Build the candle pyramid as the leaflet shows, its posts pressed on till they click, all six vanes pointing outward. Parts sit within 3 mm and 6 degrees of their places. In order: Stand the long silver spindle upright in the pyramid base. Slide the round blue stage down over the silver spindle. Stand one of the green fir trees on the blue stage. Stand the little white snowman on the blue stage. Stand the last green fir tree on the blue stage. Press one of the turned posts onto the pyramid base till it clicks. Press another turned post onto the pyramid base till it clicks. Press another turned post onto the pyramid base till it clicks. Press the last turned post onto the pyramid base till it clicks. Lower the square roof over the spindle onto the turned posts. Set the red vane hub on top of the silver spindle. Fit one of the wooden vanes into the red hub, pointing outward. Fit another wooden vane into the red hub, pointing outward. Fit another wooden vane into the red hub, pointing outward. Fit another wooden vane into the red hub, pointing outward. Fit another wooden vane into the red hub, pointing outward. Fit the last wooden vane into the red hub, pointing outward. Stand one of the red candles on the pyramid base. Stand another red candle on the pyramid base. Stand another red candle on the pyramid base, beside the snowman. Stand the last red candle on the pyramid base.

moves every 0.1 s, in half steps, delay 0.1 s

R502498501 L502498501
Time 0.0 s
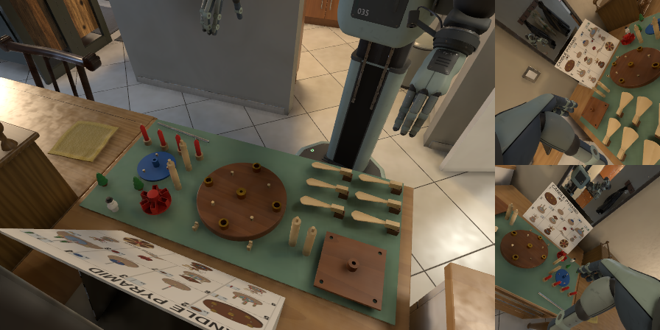C548 R483574430500600501439500421080t513490603i518589604m503589605r489590602e500520517 L571588362500600500561500579081t513510603i518411604m503411605r489410602e643509411

B501497502
B505490506
B511480512
L494500503 B517470517
B521462522
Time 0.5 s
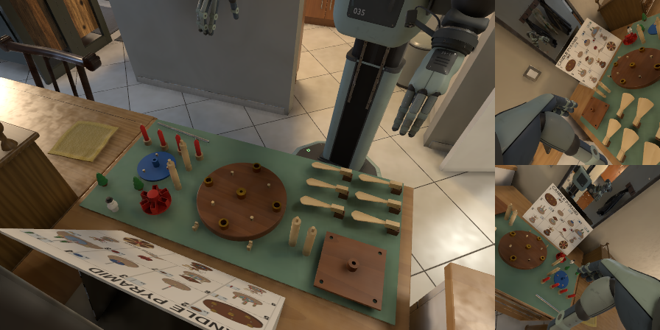C548 R478574427499600501442500418080t513490603i518589604m503589605r489590602e490520514 L568588362499600500558500581081t513510603i518411604m503411605r489410602e637509413

R491504504 B525455526
B529449530
B531446532
B532444533
B532444534
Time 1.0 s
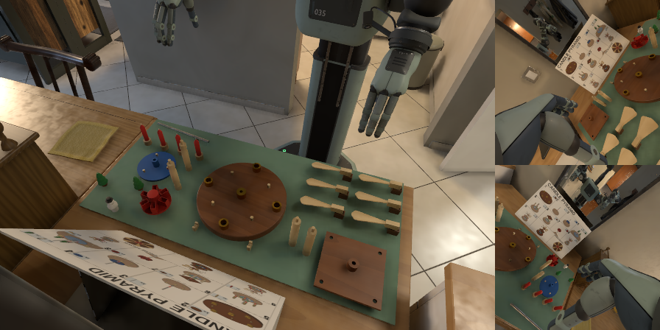C548 R454574416500600501452500412080t513490603i518589604m503589605r489590602e457520504 L551588362500600500549500587081t513510603i518411604m503411605r489410602e615509421

B531445533
B529448531
B526454527
B522461523
B517469518
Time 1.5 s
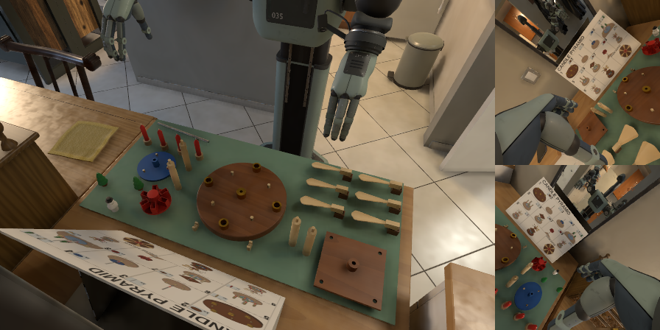C548 R432575403500600500462500408080t513490603i518589604m503589605r489590602e427520491 L534588360500600500539500592081t513510603i518411604m503411605r489410602e593509426

B512478513
B506488507
hold
hold
hold
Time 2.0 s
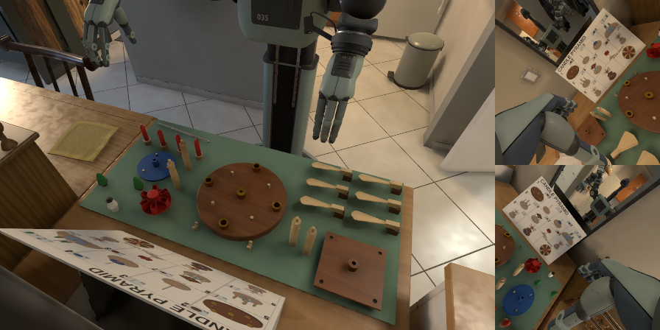C548 R429574400499600500464500407080t513490603i518589604m503589605r489590602e420520488 L532588360500600500536500593081t513510603i518411604m503411605r489410602e588509427

hold
hold
hold
hold
hold
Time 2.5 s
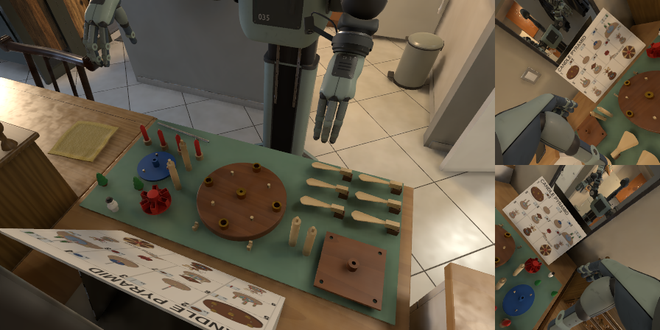C548 R428575400500600501464500407080t513490603i518589604m503589605r489590602e420520488 L532589359500600500536500593081t513510603i518411604m503411605r489410602e587509426

hold
hold
hold
Ri499500500m500490501r500495501
Ri497500500m500463490r500472498
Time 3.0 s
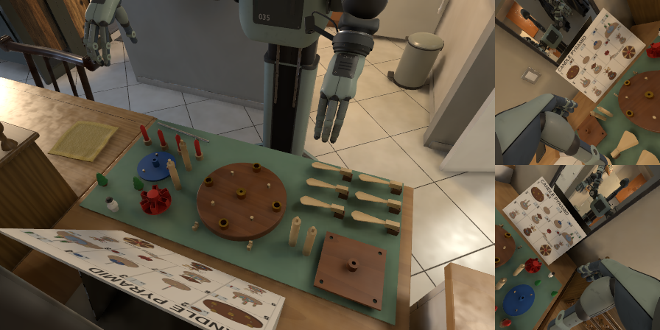C548 R428574400500600500464500407080t513490603i518589604m503588606r489589602e420520488 L532588359500600500536500593081t513510603i518411604m503411605r489410602e587509426

Ri496500500m501450470r501448478
Ri496500500m502462462r502453460
Rm502482470r501473458
Rm501496486r501493476
Rm500498494
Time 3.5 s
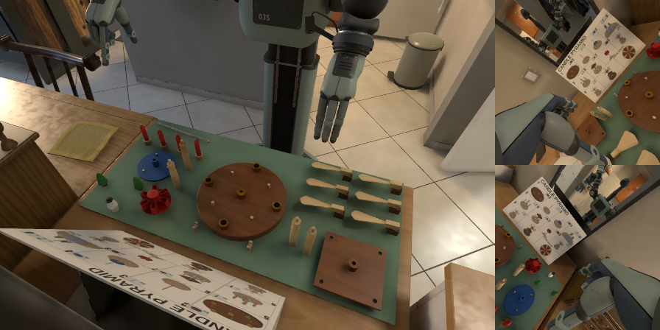C548 R428574400500600500464500407060t513489603i513588604m505537567r491534560e420520488 L532588359500600500536500593081t513510603i518411604m503411605r489410602e587509426

Rm500500496r500500495
R503510506t500502501i500499501m500500497
R507530513500502500500t500505501i500495501m500500498r500500497
R510556524t500501500i500499500
R514586533500504500500t500503501i500497501
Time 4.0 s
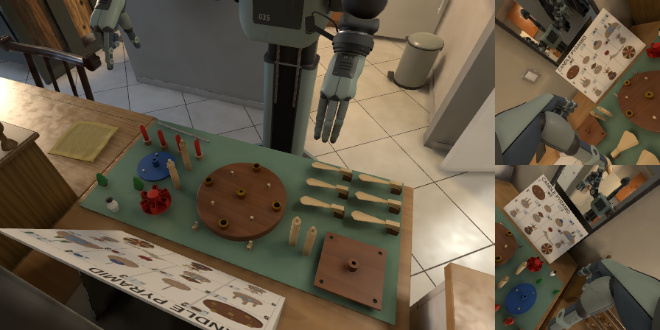C548 R430581402500600501463500407056t513492604i513584605m505537563r492534555e418522488 L532588359500600500536500593081t513510603i518411604m503411605r489410602e588509426

R516602538t500505501i500495498
R518608542500504500500t500508498i500494497
R518608542500506500500t500510492i500493493
R519608540500506500500t500510488i500496493e479540471
R519608540500504500500t500510488i500495492
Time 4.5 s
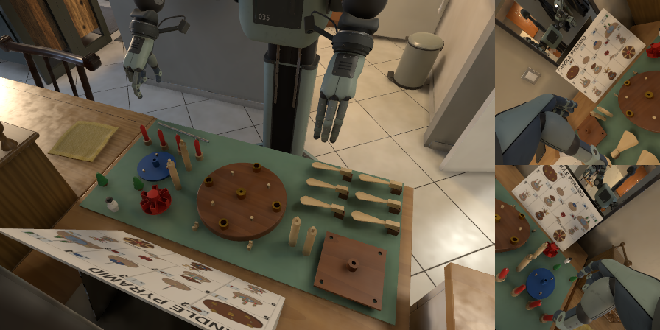C548 R434611413499600501459500409039t513505598i513575599m505536562r492534555e412531485 L532588360500600500536500593081t513510603i518411604m503411605r489410602e587509426

R519608540500504500500t500509492i500493492
R519606540500504500500t500505496i500491494
R520608543500504500500t500505498i500490497
R518602539500504500500t501507499i501490499e494568449
R517594536500504500500t501510500i501490500
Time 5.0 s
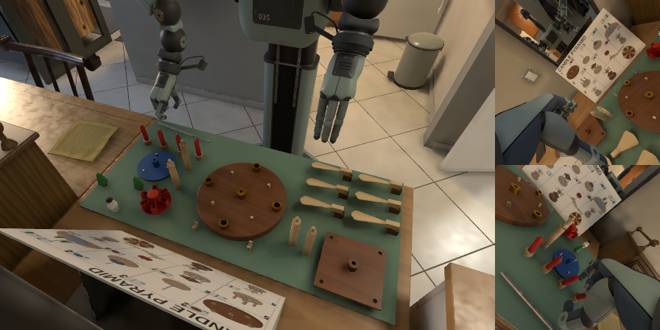C548 R439641424499600501456501410022t513515590i514562591m505536562r492534555e410545471 L532588359500600500536500593081t513510603i518411604m503411605r489410602e587509426

R513576527498504499500t501509500i501495500
R508552515i500497500
R502530508t500498499i501496498m500500499r500500499
R501512503t499494500i500499500m500501500r500501500
Rt500498500i500499500m500500501r500500501
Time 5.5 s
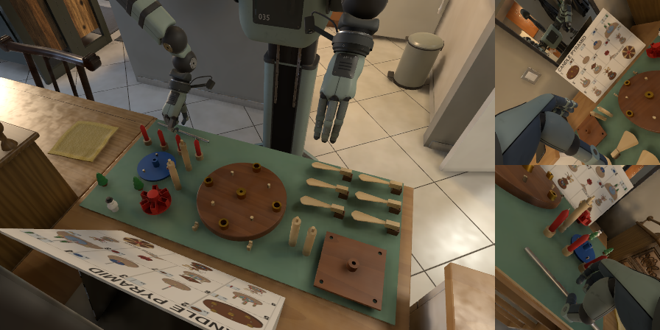C548 R441654427500600501454500411012t514521590i515555590m505537562r492534555e409555467 L532588359500600500536500593081t513510603i518411604m503411605r489410602e588509426

Rt501502500i500500501m500500501r500500501
Rt501504500
Ri500497499
Rt500508497i501491496m500500498r500500498
R503496504t500501500i500500501m500500499r500500499
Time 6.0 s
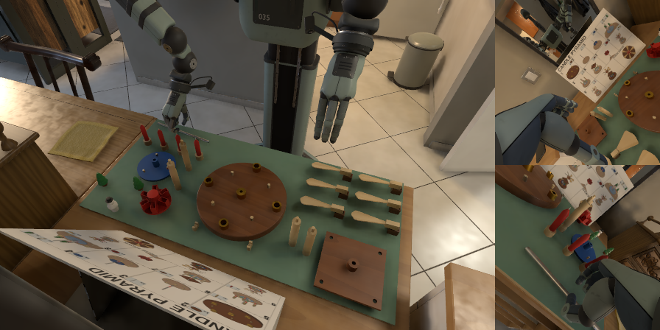C548 R441654427500600501454500411008t515524590i515552590m505536562r492534555e409555467 L532588359500600500536500593081t513510603i518411604m503411605r489410602e588509426

Rt500500501m500500501r500500501
Ri499505502m500500501r500500501
hold
hold
R504510497500502500500
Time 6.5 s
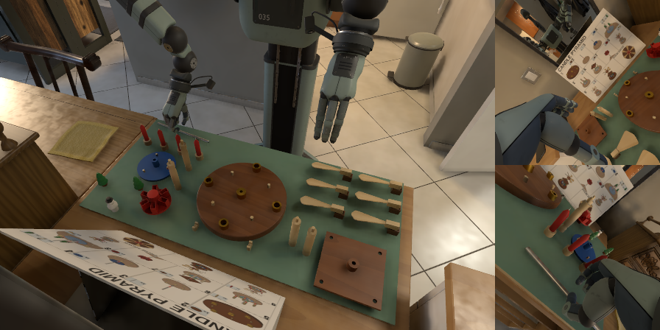C548 R441654427500600501454500411009t515524591i514555592m505536562r492534556e409555466 L532588359500600500536500593081t513510603i518411604m503411605r489410602e588509426

R507520495
R506520497
R502518501
R501516503
R501512503
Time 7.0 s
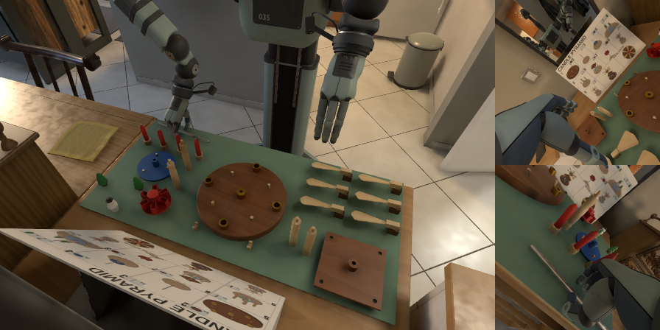C548 R442659427500600501453500412009t515524591i514555592m505536562r492534556e410559463 L532588359500600500536500593081t513510603i518411604m503411605r489410602e588509426

hold
hold
Rt500502500i500499501
Rt500505500i501495501
hold
R501502503502500501500i501495500
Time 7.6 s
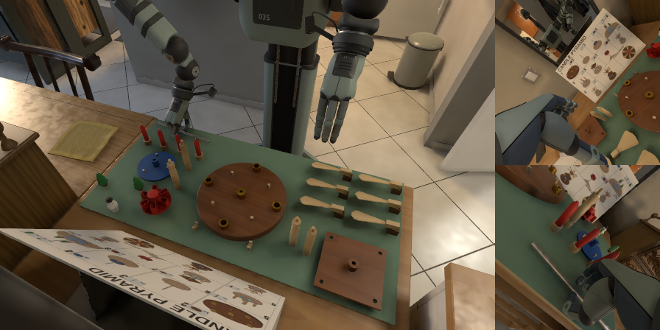C548 R442659426500600500453500412004t515528591i515552592m505536562r492534556e410560463 L532588359500600500536500593081t513510603i518411604m503411605r489410602e588509426

Ri500494500
Ri500495500
R503500504t500501500i500495500
Rt500503500i501495500
Rt500501500i500500499
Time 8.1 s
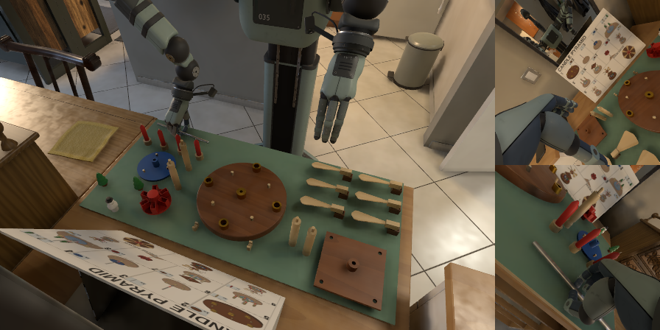C548 R442659426499600501453501412000t515529591i516547592m505536562r492534556e410559463 L532588359500600500536500593081t513510603i518411604m503411605r489410602e588509426

Rt501504498i501496498m500500499r500500499
Rt501508495i501492495m500500497r500500497
R502496501t501511493i502489493 L502502501500502500500
R505478498496500498500i502490494m500500497 L501522494500508500500
R514458491492502493500i502489494m500500497r500500498 L502548483500516500500
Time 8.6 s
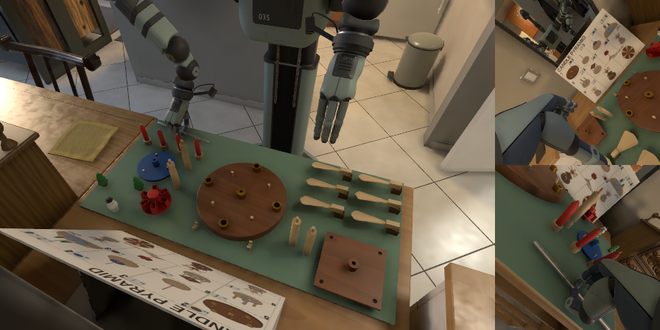C548 R442658426500600500453500412000t515532589i516546591m505536559r492534553e410558463 L532590359500600500539500592081t513510603i518411604m503411605r489410602e588510425

R537454474483508482500t501510495r500500498 L505578473500524500500
R562458456473512470500m500500497r500500498 L507598465500530500500
R574458447468512462500i501489493r500500498 L508600464500532500500
R577460446465512460500e486532509 L505588469499528502500
R576460448464514462500m500500498r500500498e492544502 L504564480499520502500
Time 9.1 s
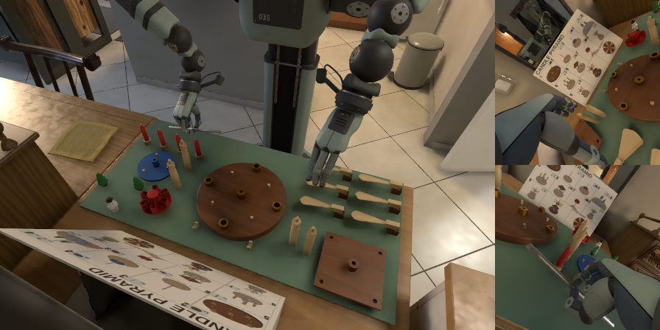C548 R459646414526593475444493417000t515531590i517545592m505536556r492534550e409559465 L533615349500600500561500579081t513510603i518411604m503411605r489410602e589524409

R572460450465514463500 L503538490498514499500
R562464452469512465500e496550498 L502516496
R551468452471510469500t502510495i501489493m500501499r500501499
R544470449470510470500 L499498502
R540468438470512468500
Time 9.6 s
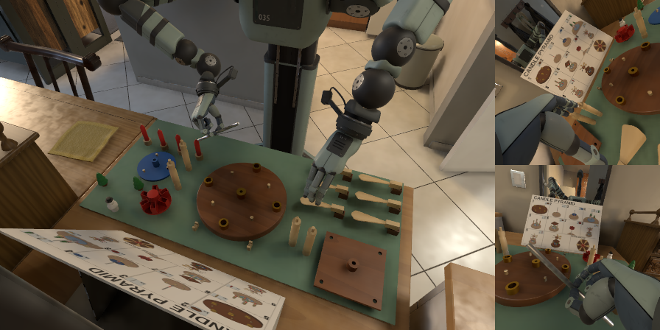C548 R476637399547570447432490427000t514531590i516545592m505537553r492535548e412570460 L533620348501600499566500575081t513510603i518411604m503411605r489410602e589528406

R536466429469512465500
R536466421465512463500m500501499r500501499
R534464416464514462500
R534464412464516462500
R533464413464514462500
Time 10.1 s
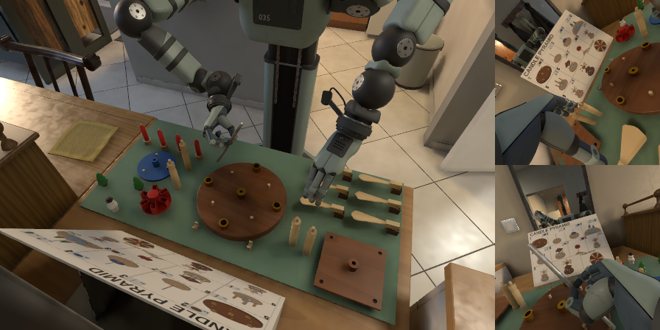C548 R486626375557531424421494439000t515531590i516545592m505538553r492536547e427579444 L533620348501600500566500575081t513510603i518411604m503411605r489410602e589528406

R528470422467512464500
R524476434473512470500
R516496458483508482500
R507514483491504491500
R500512496
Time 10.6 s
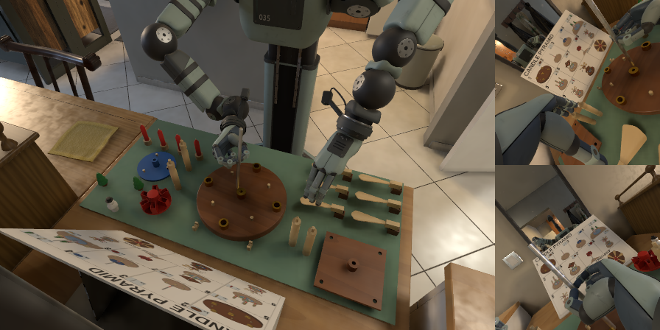C548 R492623360554502416416501446000t515531590i516545592m505538552r492536547e440590439 L534620347501600500566500575081t513510603i518411604m503411605r489410602e589528406

hold
R498500504
hold
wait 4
R499498506 L497496505
hold
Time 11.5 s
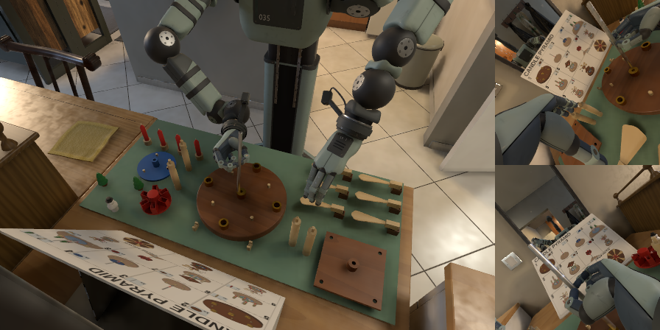C548 R491623359554501416416501446000t515531590i516545592m505538552r492536547e440591439 L534620348501600500566500575081t513510603i518411604m503411605r489410602e589528407

R497498505
L500498504
hold
hold
R500498504499500497500
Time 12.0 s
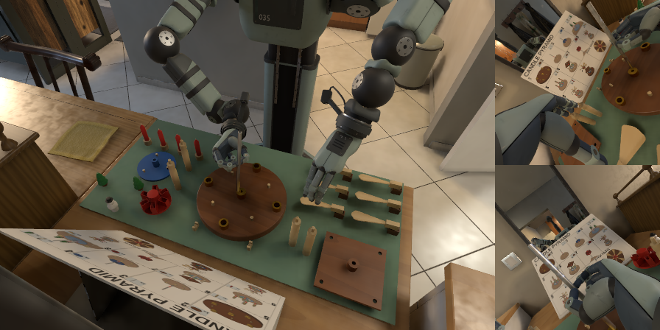C548 R491623360554502416416501446000t515531590i516545592m505538552r492536547e440591439 L533620348501600500566500575081t513510603i518411604m503411605r489410602e589527407

R500498504498500495500
R500498504498500492500
R500498504498500492500
R500496504497500494500
R500496504498500495500
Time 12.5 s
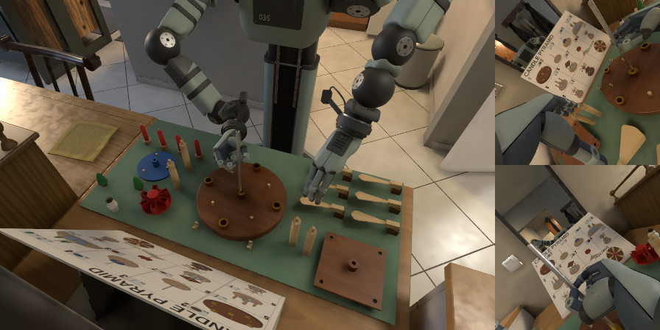C548 R491623360554496416416505446000t515531590i516545592m505538552r492536547e441592439 L533620348501600500566500575081t513510603i518411604m503411605r489410602e589527407

hold
hold
Rt503510495i502489492
hold
hold
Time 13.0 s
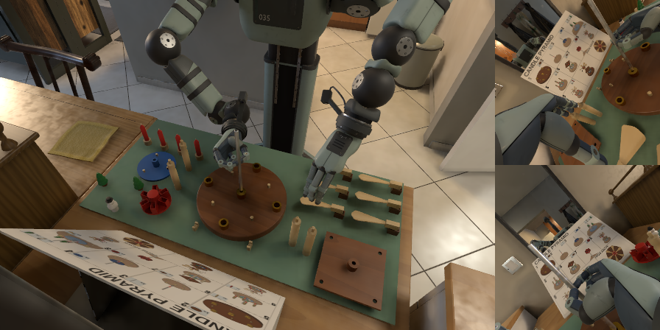C548 R491623360554496416416506446000t515531590i516545591m505538552r492536547e440592439 L533620348501600500566500575081t513510603i518411604m503411605r489410602e589528407

R501500503
R501504503
R501508503
R501510503
R500510504
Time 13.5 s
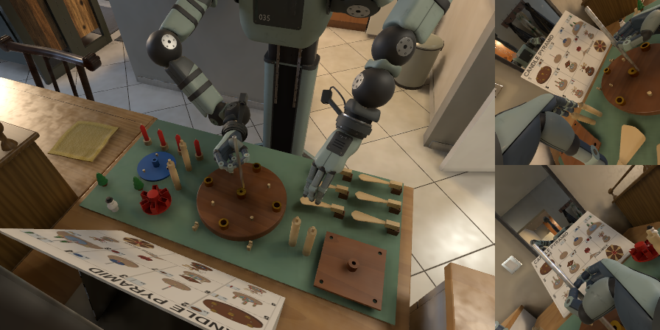C548 R492624360554496416416506446000t516531590i516545591m505538552r492536547e441593439 L533620348501600500566500575081t513510603i518411604m503411605r489410602e589528407

R500510504
R500498504
hold
R499496502
hold
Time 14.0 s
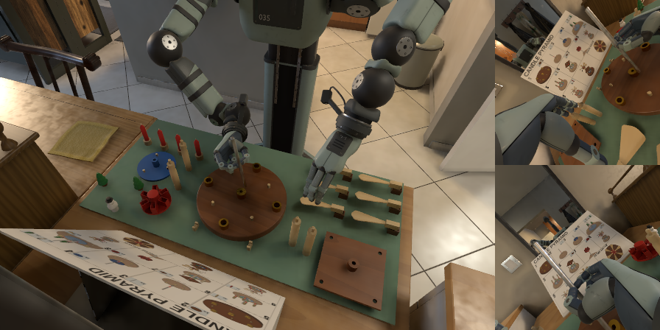C548 R492625360554496416416506446000t517531590i516545591m505538552r492536547e441593439 L533620348501600500566500575081t513510603i518411604m503411605r489410602e589528407

hold
hold
Re506492494
R500500504e516470483
Re525452475
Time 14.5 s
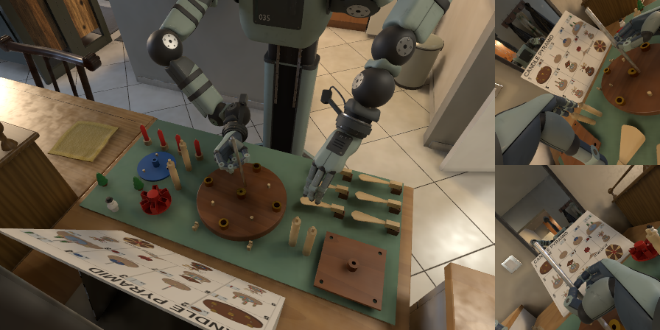C548 R492624360554496416416506446000t517531590i516545591m505538552r492536547e443590437 L533620348501600500566500575081t513510603i518411604m503411605r489410602e589527407

Re529444475
Re530448478
R500498504e530452482
Re527456487
Re523460492
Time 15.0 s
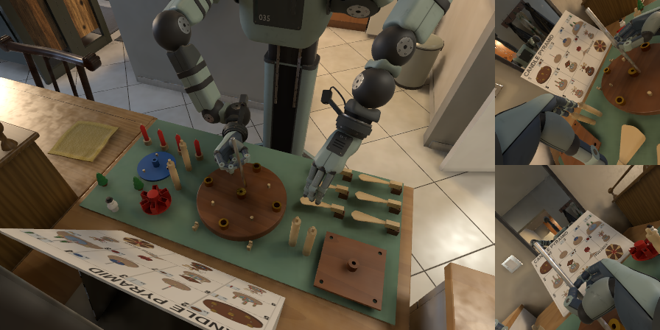C548 R492624360554495416416506446000t517531590i516545591m505538552r492536547e452576431 L534620348501600500566500575081t513510603i518411604m503411605r489410602e589527407

R500500504e522462494
Rt499510495e517466493
Re513472498
Re510476499
Re508478498
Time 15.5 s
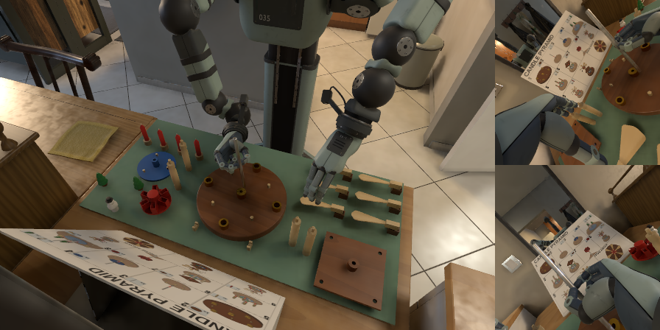C548 R492624360554495416416506446000t516531590i516545591m505538552r492536547e458566430 L534620348501600500566500575081t513510603i518411604m503411605r489410602e589527407

R498496504e505480498 L502498501
R501480503500504500500e492480502 L522498494
R501466503499508502500 L539498487
R500472504494522506500 L542498486
R500486504493538510500 L534498487
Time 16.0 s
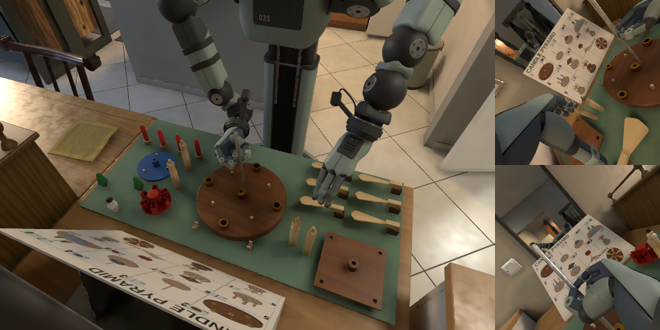C548 R492619360544495410410502456000t516531590i516545591m505538552r492536547e456563431 L541620345500600500566500575081t513510603i518411604m503411605r489410602e593529407

R498496504492546511500 L517500493
R496498503489546512500 L505498498500500500500
R499502502489540512500
R501504503491534509500
R500512504495522504500
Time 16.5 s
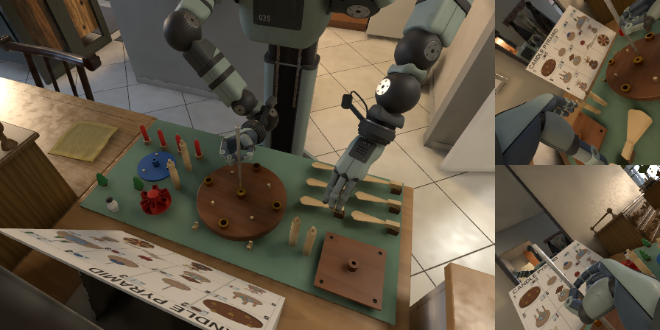C548 R490619360511490401401491490000t516531590i516545591m505538552r492536547e459581430 L543620344500600500566500575081t513510603i518411604m503411605r489410602e594529408

R500520504497510501500
R500514504
hold
R498498504500500500500
R499498502
hold
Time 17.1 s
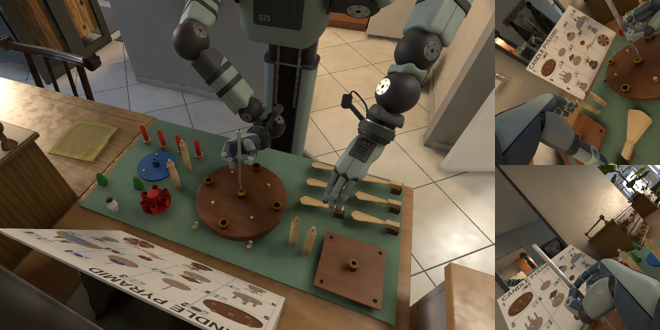C548 R491622360506489401401490495000t516531590i516545591m505538552r492536547e461584430 L543620344500600500566500575081t513510603i518411604m503411605r489410602e594529408

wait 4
R497500501
hold
hold
hold
R498498504498500499500
hold
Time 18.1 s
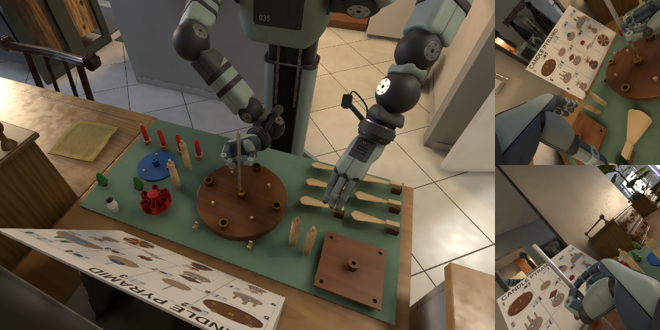C548 R490623360506488401401490495000t516531590i516545591m505538552r492536547e461585430 L543620344500600500566500575081t513510603i518411604m503411605r489410602e594529408

R499496502496500498500
R499496502497500496500
R499498502497500496500
R499500502497500496500
hold
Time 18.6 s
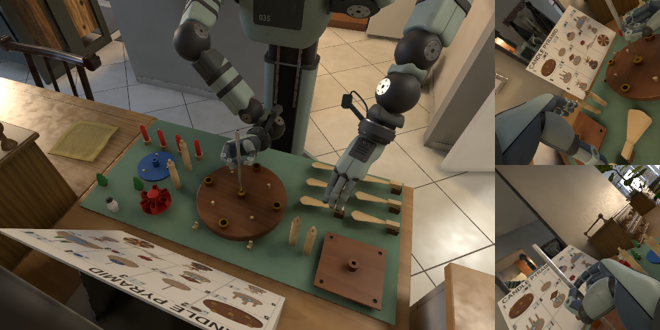C548 R490622360506486401400493495000t516531590i516545591m505538552r492536547e462585430 L543620344500600500566500575081t513510603i518411604m503411605r489410602e594529408

R500498504
hold
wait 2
R499500502
R501504503
R502508505
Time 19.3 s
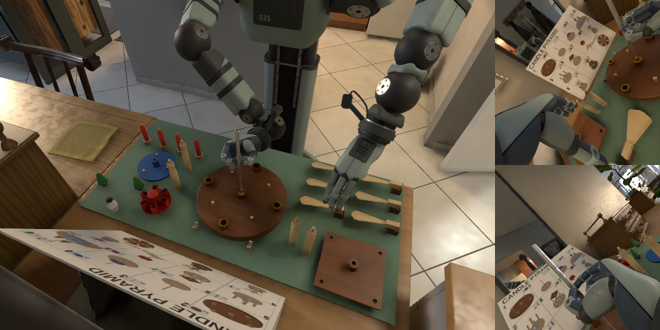C548 R490623360506486401400493495000t516531590i516545591m505538552r492536547e462585430 L543620344500600500566500575081t513510603i518411604m503411605r489410602e594529408

R500508504
R498508504
R498508504
R498508504501500498500
R499508502t499509496i503488492
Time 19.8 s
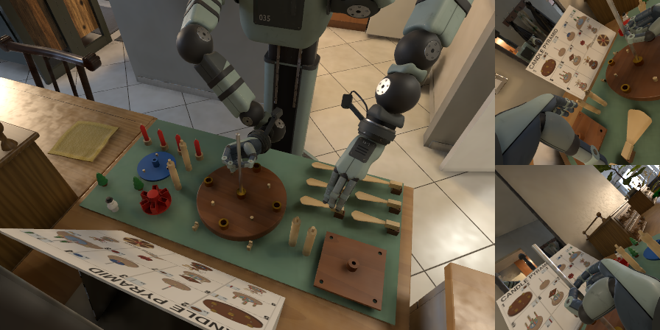C548 R491625360506486401400493495000t516531590i516545591m505538552r492536547e463587431 L543620344500600500566500575081t513510603i518411604m503411605r489410602e594529408

R497508501
R498508504
R498508504
R498506504
R498504504
